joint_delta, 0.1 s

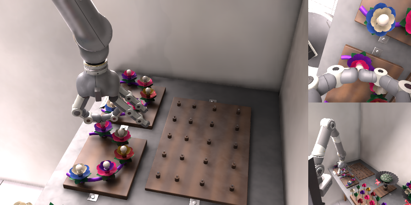R joints 20 25 7 132 -14 27 12, 436 -88 875, 0 0 -100, 90 -43 0, 0, tips 0 -14 153, 30 120 161, 0 8 155, -30 119 162. Torso joints 776. Base. Camera 125 -850 1565, 43 67 -61, 84 -54 0

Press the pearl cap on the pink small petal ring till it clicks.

R495525494494500481509500t500502503i500498502m500498503r500501499 T498 B500500500
